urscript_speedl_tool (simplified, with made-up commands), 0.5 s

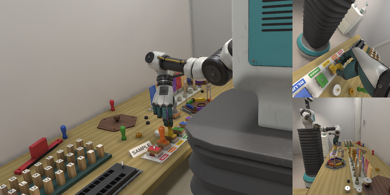R 43 458 1055, 0 100 0, -21 0 -98, 18, tips 15 29 124, 24 61 126, 6 62 125, -10 40 66, -21 39 60. Base. Camera 546, -3 32 95, 99 10 0

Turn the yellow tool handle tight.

speedl(in_tool([0.003, 0.001, 0.006, 0.00, 0.01, 1.47]), a=5)
rq_move(253)
set_thumb([0.006, 0.049, -0.019])
set_index([-0.005, -0.022, -0.009])
set_middle([-0.002, -0.021, -0.009])
set_ring([0.000, 0.000, -0.006])
set_little([0.000, 0.000, -0.006])
set_base([0.000, 0.000, 0.000])
